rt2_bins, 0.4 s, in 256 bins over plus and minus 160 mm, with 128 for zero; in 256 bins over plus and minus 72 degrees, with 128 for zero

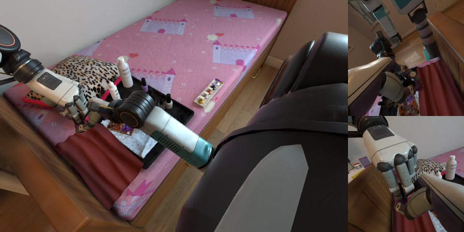R 511 -111 190, 37 71 -60, 88 -48 -2, 5, tips 25 26 123, 16 61 122, 7 32 70, -8 29 65, -17 31 56. L 515 -109 228, -1 0 -100, 93 36 -1, 13, tips 20 -34 121, 25 -62 123, 7 -62 123, -8 -29 64, -17 -31 57. Camera 117 -58 614, 36 -47 -81, -79 -61 0

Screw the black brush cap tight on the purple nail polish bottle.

0 128 128 128 128 128 128 255 128 128 128 128 128 128 128 128 128 128 128 128 128 128 128 128 128 128 128 128 128 254 128 128 128 128 128 128 128 128 128 128 128 128 128 128 128
